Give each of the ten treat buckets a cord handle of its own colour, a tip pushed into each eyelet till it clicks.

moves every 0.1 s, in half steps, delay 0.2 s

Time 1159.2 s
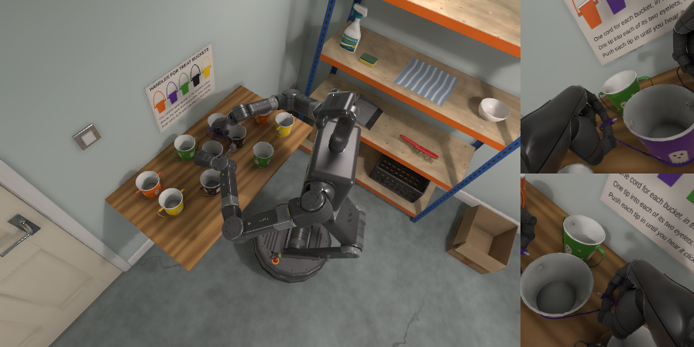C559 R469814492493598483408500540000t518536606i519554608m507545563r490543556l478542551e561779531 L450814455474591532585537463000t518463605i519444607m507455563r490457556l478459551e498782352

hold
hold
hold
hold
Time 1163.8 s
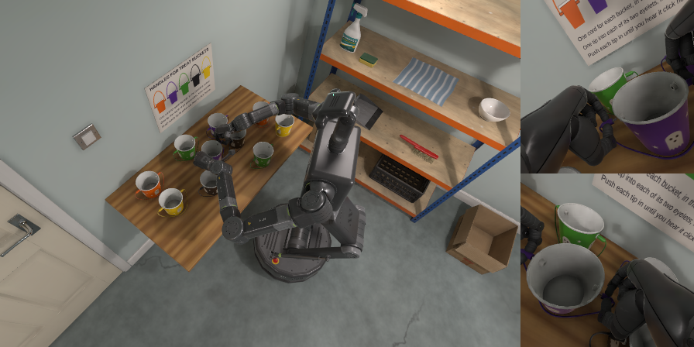C559 R471821489490598484416500554000t518536606i519554608m507545563r490543556l478542551e562784529 L450821458478591534578537450000t518463605i519444607m507455563r490457556l478459551e498782352

R490496504502488500500 L506498496498490502500
L506496498498492502500
R498496500500496500500 L502496500
hold
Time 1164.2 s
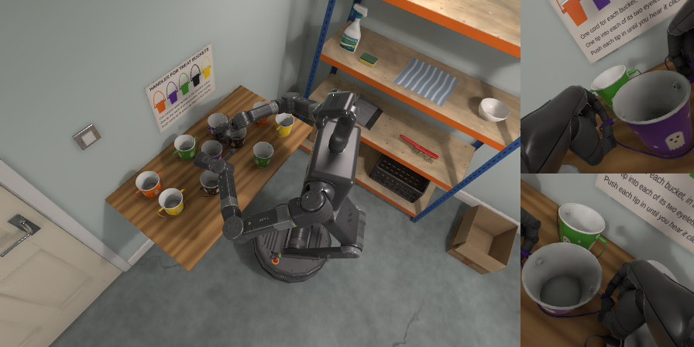C559 R470821490491598483413500549000t518536606i519554608m507545563r490543556l478542551e562783530 L450821457476592532581537454000t518463605i519445607m507455563r490457556l478459551e499784353

hold
hold
L502494498
L502490498
R502498498 L504492502
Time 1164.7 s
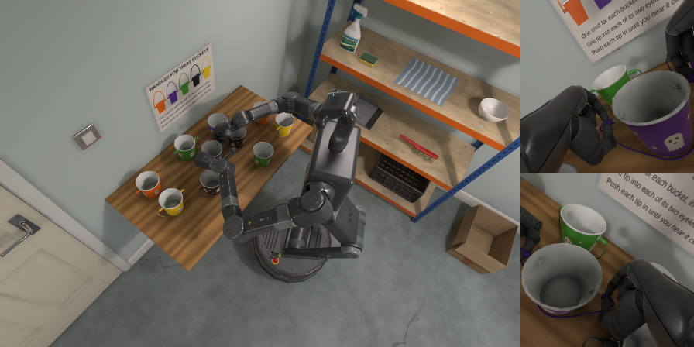C559 R470821490491598483412500547000t518536606i519554608m507545563r490543556l478542551e562783530 L450821457475592531581537455000t518463605i519445607m507455563r490457556l478459551e499784353

L504496504
R502498496 L504498504
R500498496 L504498502
R498498494
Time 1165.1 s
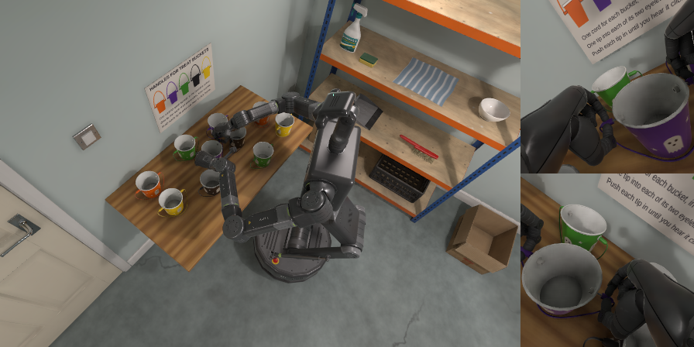C559 R470821490491598483412500547000t518536606i519554608m507545563r490543556l478542551e562783530 L451820458475592531581537455000t518463605i519445607m507455563r490457556l478459551e499784354

R498498494
R498498492
R498498492
hold
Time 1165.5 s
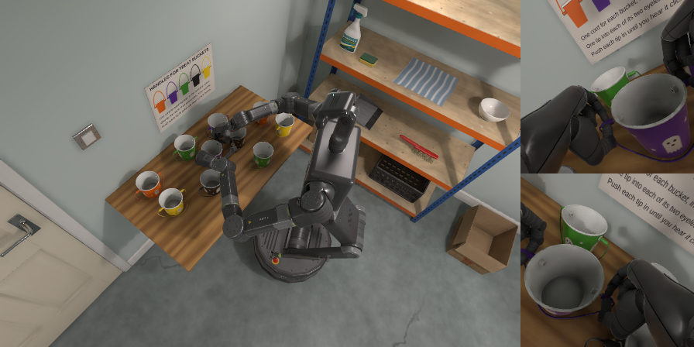C559 R469821490491598483412500547000t518536606i519554608m507545563r490543556l478542551e562783529 L451820458475592531581537455000t518463605i519445607m507455563r490457556l478459551e499784354

hold
R502496498 L500498498
L500498494
L498500494
